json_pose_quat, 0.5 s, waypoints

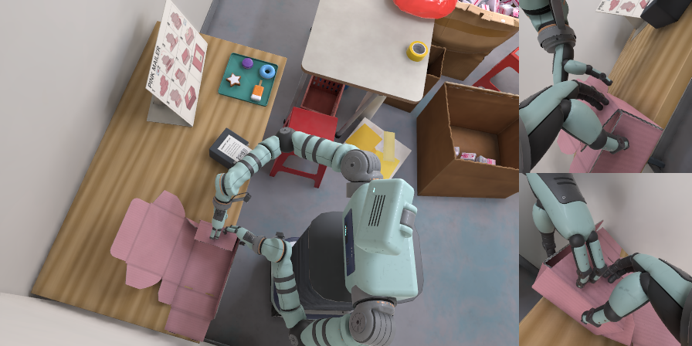R 503 -84 897, 2 7 -100, 31 95 7, 60, tips 13 3 105, 18 75 105, 3 75 105. L 447 -57 876, 46 -3 -89, -75 52 -40, 58, tips 13 -4 104, 18 -74 105, 3 -75 105. Base. Camera 473 256 2380, -7 -35 -93, -100 -2 8
{"right": {"position": [0.503, -0.084, 0.897], "rotation": [0.005, 0.155, 0.987, 0.036], "gripper": 0.060, "thumb": [0.013, 0.003, 0.105], "index": [0.018, 0.075, 0.105], "middle": [0.003, 0.075, 0.105]}, "left": {"position": [0.447, -0.057, 0.876], "rotation": [0.197, -0.475, 0.848, -0.128], "gripper": 0.058, "thumb": [0.013, -0.004, 0.104], "index": [0.018, -0.074, 0.105], "middle": [0.003, -0.075, 0.105]}, "base": [0.000, 0.000, 0.000]}

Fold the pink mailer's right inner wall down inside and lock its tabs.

{"right": {"position": [0.510, -0.140, 0.902], "rotation": [-0.094, 0.260, 0.960, 0.031], "middle": [0.003, 0.076, 0.105]}, "left": {"position": [0.448, -0.056, 0.872], "rotation": [0.194, -0.475, 0.849, -0.124], "gripper": 0.055, "thumb": [0.013, -0.006, 0.104], "index": [0.018, -0.074, 0.106], "middle": [0.004, -0.072, 0.106]}}
